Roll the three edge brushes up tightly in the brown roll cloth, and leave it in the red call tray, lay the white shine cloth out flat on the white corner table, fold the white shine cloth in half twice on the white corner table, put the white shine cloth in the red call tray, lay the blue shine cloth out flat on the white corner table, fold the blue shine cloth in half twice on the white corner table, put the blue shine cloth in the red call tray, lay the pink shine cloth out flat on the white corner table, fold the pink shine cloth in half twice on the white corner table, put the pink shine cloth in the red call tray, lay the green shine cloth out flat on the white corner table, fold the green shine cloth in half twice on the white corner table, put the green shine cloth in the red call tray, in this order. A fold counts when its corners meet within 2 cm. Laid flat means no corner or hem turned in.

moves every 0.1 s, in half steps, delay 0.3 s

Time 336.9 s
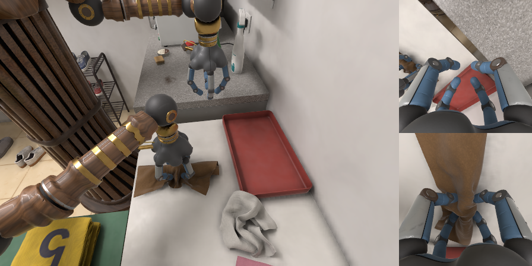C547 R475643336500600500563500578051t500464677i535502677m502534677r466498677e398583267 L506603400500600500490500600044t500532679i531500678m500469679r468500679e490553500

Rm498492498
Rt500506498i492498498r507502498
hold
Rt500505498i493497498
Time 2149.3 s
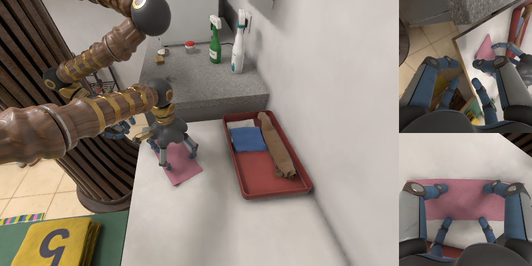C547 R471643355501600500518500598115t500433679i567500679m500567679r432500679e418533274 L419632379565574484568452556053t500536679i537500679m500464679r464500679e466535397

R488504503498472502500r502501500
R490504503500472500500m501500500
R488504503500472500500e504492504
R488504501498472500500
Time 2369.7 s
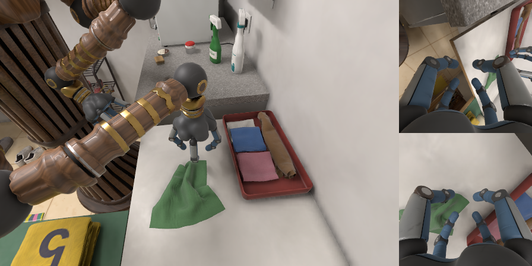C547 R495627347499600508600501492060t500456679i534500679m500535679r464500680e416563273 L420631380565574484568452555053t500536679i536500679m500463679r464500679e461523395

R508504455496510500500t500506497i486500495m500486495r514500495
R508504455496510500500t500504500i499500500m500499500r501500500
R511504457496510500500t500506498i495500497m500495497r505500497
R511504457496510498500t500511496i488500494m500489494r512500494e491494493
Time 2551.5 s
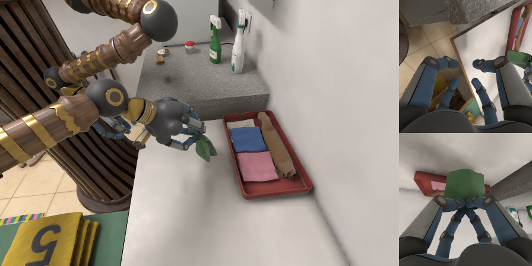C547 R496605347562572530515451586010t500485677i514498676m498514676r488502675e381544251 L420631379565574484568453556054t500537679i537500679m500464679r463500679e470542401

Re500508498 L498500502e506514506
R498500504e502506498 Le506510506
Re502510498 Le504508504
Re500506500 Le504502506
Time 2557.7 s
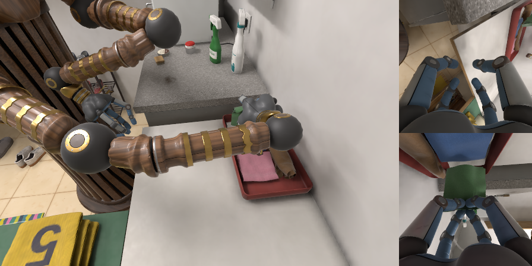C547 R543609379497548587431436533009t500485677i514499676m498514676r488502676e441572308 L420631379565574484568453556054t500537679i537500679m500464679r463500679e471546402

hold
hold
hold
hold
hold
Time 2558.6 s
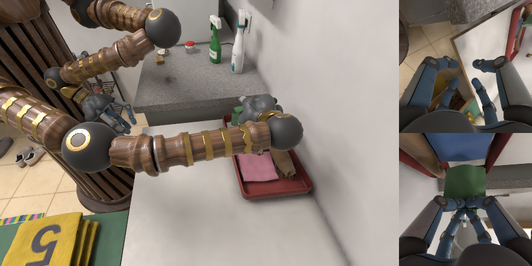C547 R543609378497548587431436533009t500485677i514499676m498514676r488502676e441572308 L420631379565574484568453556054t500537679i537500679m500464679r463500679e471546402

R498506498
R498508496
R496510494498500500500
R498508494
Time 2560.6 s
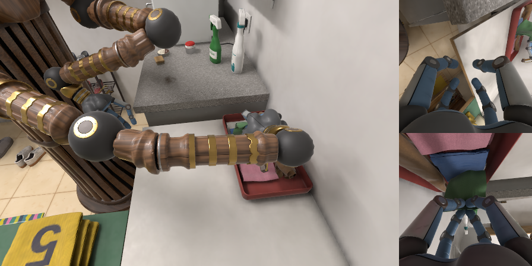C547 R545617365494557582433437539009t500485677i514498676m498514676r488502676e444568314 L420631379565574484568453556054t500537679i537500679m500464679r463500679e471546402

R497504484494500498500
R497504484492500501500
R497504488492498501500
R497504488492498499500
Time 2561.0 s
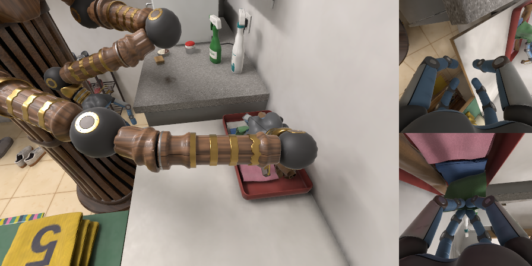C547 R545619361495560579433439542009t500485677i514498676m498514676r488502676e445567315 L420631379565574484568453556054t500537679i537500679m500464679r463500679e471546402

R497506488492500499500t500507496i490502494m502491495r509498495
R495506484494500498500t500506497i492502496m502492496r507498496
R495506486494500498500
R495506488492500499500
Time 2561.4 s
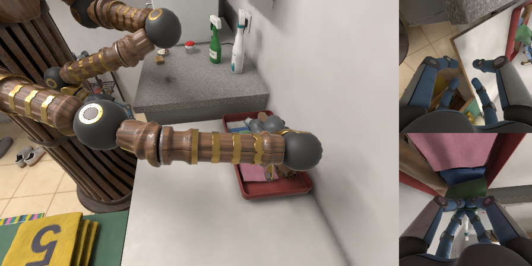C547 R546621357494565576432442545009t500485677i514499676m498514676r488502676e447565318 L420631379565574484568453556054t500537679i537500679m500464679r463500679e471546402

R495506490492500499500i491501495
R495506490494500498500r508498496
R495506490494500496500
R493506491492500497500
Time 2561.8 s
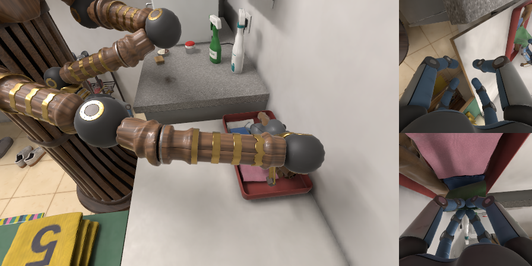C547 R547623354495568573432444547009t500485677i515499676m498514676r488502676e447564319 L420631379565574484568453556054t500537679i537500679m500464679r463500679e471546402

R493508487492500499500
R495508488494500498500
R495506492494500498500t500507496i490502494m502491495r509499495
R494506494494500498500t500506497i491502495m502492496r508499496
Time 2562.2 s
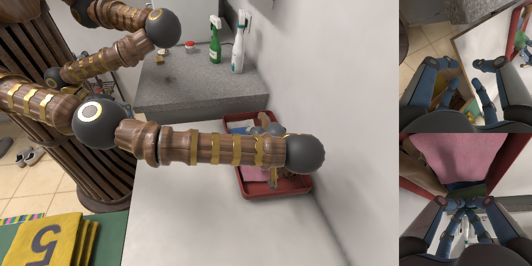C547 R547625350496572569431448550009t500485677i514498676m498514676r488501676e447564318 L420631379565574484568453556054t500537679i537500679m500464679r463500679e471546402

R494502496
hold
R492498505498500500500
hold
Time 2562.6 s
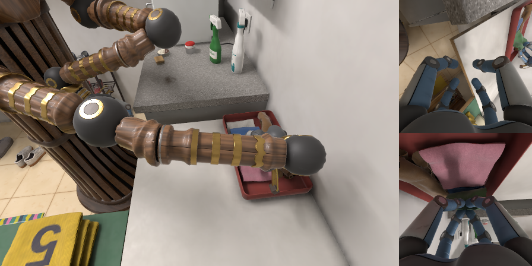C547 R547627348496574567430450551009t500485677i514499676m498514676r488502676e447563319 L420631379565574484568453556054t500537679i537500679m500464679r463500679e471546402

hold
hold
hold
R492498501
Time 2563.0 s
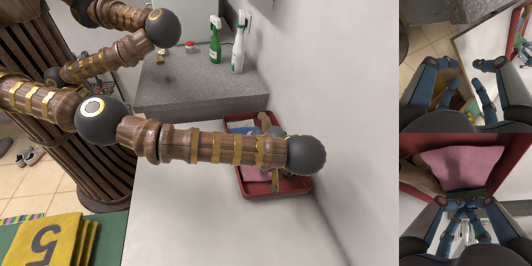C547 R547627348496575566430450552009t500485677i514499676m498514676r488502676e447563319 L420631379565574484568453556054t500537679i537500679m500464679r463500679e471546402

R492500499498500498500
R492502499
R492504495498500498500
R494502494496500498500
R493504493496500498500
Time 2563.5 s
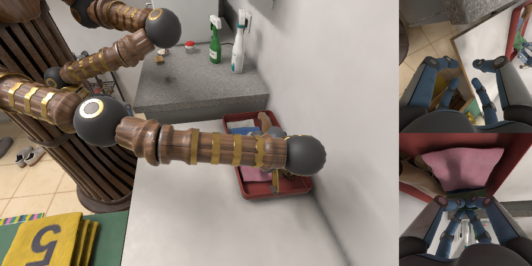C547 R547628347496575566430451552009t500485677i514499676m498514676r488502676e447564318 L420631379565574484568453556054t500537679i537500679m500464679r463500679e471546402

R491504493496500498500
R491506493496500498500
R493504493496500498500
R494504496496500498500
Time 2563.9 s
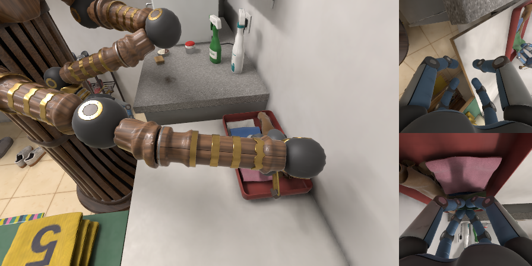C547 R547630345497577564429453553009t500485677i514499676m498514676r488502676e446564317 L420631379565574484568453556054t500537679i537500679m500464679r463500679e471546402

R494504496496500498500
R494504496496500498500
R496504496496500498500e503490512
R496504494496500498500e503490512
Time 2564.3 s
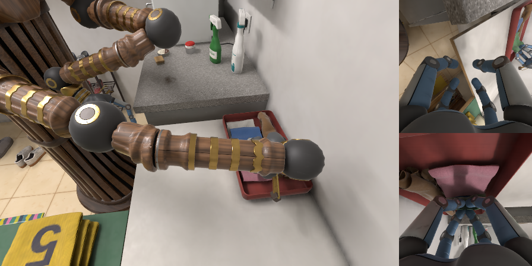C547 R547631342498579562429455554009t500485677i514499676m498514676r488502676e446564316 L420631379565574484568453556054t500537679i537500679m500464679r463500679e471546402

R496502494496502498500t500507496i490501495m502490495r509498495e507498509
R494506496496500498500i491501496m502492496r508498496e503504510
R494504496496500498500e507504511
R494504498496500500500i491502495
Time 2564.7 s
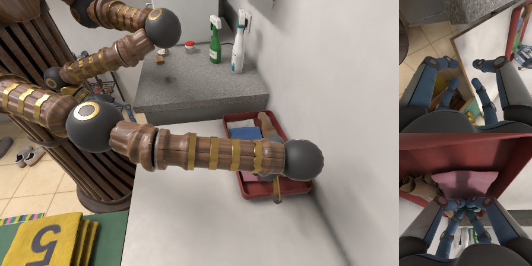C547 R548633341499580559428458556009t500485677i514498676m498513676r488501676e445563314 L420631379565574484568453556054t500537679i537500679m500464679r463500679e471546402

R494504498496500500500
R494504498496500498500
R494504498496500498500
R494504498496500500500
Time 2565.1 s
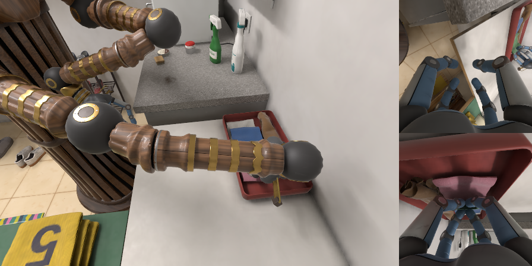C547 R548634339499582557428459557009t500485677i514498677m498513676r488501676e445563315 L420631379565574484568453556054t500537679i537500679m500464679r463500679e471546402

R496502500496500500500
R496502500
R494502498498500498500
R494502498496500498500
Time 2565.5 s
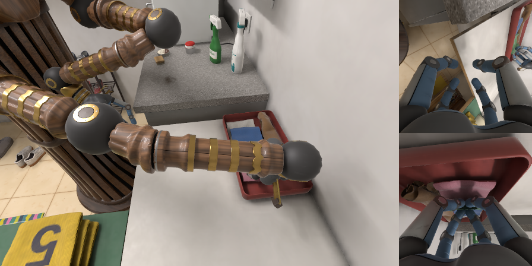C547 R548636338499584555428461558009t500485677i514498677m498513676r488501676e445563315 L420631379565574484568453556054t500537679i537500679m500464679r463500679e471546402

R494502498
hold
hold
hold
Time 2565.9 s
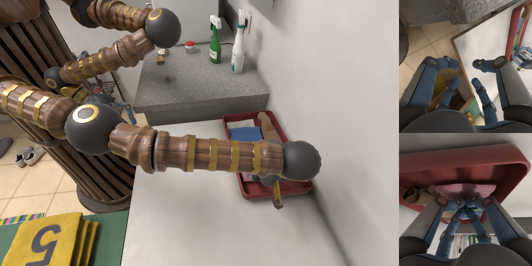C547 R548637337499585553428463558009t500485677i514498677m498513676r488501676e445564314 L420631379565574484568453556054t500537679i537500679m500464679r463500679e471546402

hold
R494496502500502502500t500507497
R496494500498502502500t500504498i494502497m502495498r504499498
Rt500497500i503502500m502504501r495499501
R493496507t500492501i509501502m502509502r489499503
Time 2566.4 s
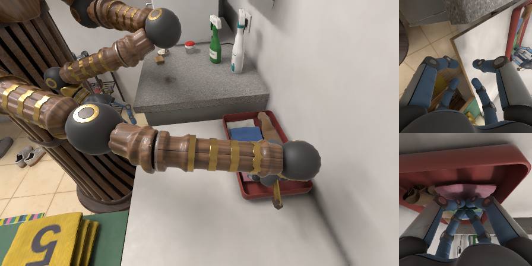C547 R548637337499584554428462559009t500485677i514498677m498513676r488501676e446564315 L420631379565574484568453556054t500537679i537500679m500464679r463500679e471546402

R493496507t500492501i509501502m503510502r489499503
Rt500494501i508501502m502508502r491499502
Ri503500501m501504501r497499501
Rm500501500r499500500
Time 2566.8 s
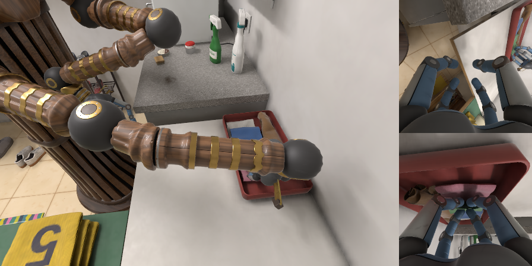C547 R548637337499585553429462559023t500478678i521500678m500520678r479501678e446563316 L420631379565574484568453556054t500537679i537500679m500464679r463500679e471546402

R494496500
R494496498498500500500t500501500
R494496496494500500500
R494496494492500499500
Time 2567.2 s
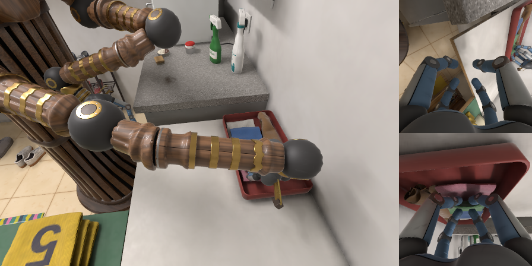C547 R548637337499585553429462559029t500476679i524500679m500524679r476500679e446563316 L420631379565574484568453556054t500537679i537500679m500464679r463500679e471546402

R493496493492500499500
R493496493492500499500
R495496492492500501500
R495496490492500501500
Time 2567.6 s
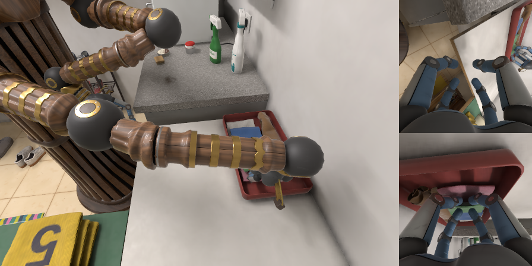C547 R548637335499587549429465561028t500477679i524500679m500524679r476500679e446562315 L420631379565574484568453556054t500537679i537500679m500464679r463500679e471546402

R496496494490500499500
R495496492490500499500
R495496492492500501500
R495496492492500501500
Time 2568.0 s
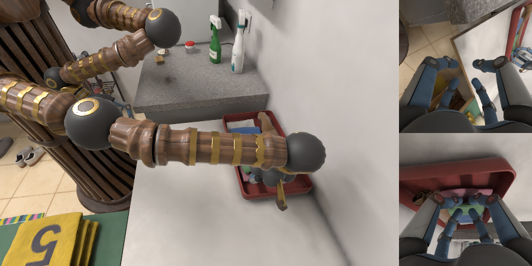C547 R549636332499590543429470563028t500477679i524500679m500524679r476500679e445561313 L420631379565574484568453556054t500537679i537500679m500464679r463500679e471546402

R495496492492500499500
R495494490492500499500
R495494492492500501500
R498494494492500501500
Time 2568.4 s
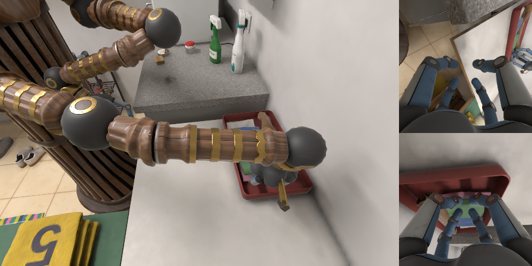C547 R549636329499593537428473565028t500477679i524500679m500524679r476500679e445559313 L420631379565574484568453556054t500537679i537500679m500464679r463500679e471546402

R498496496490500499500
R496496496490500499500
R494494496494500500500
R496494496496500500500
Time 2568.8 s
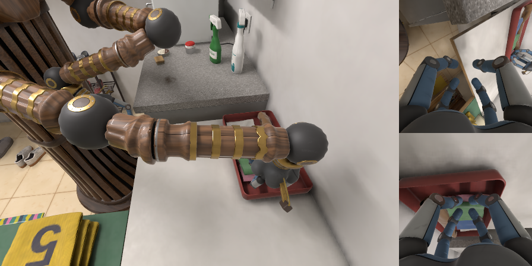C547 R549636327499595531428478566028t500477679i524500679m500524679r476500679e445558313 L420631379565574484568453556054t500537679i537500679m500464679r463500679e471546402

hold
R496498504498500500500
hold
hold
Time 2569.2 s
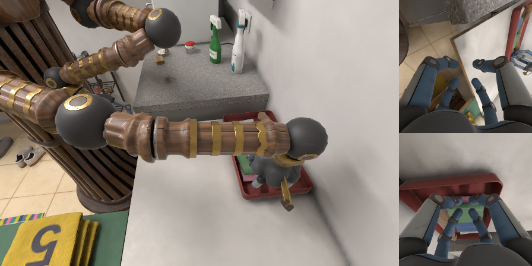C547 R549635326499596528429480567028t500477679i524500679m500524679r476500679e445557313 L420631379565574484568453556054t500537679i537500679m500464679r463500679e471546402

R494496502
hold
R496494502t500496500i504500500m500504500r496500500
R496488502
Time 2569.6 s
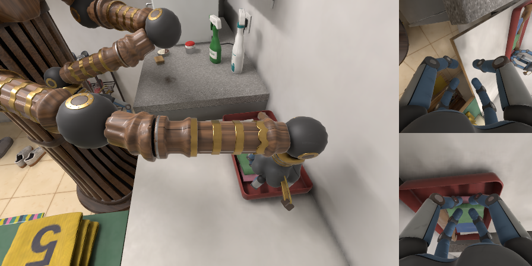C547 R549635326499596528429480567028t500477679i524500679m500524679r476500679e445557313 L420631379565574484568453556054t500537679i537500679m500464679r463500679e471546402

R496480502
R494474500
R494472500
R496472500
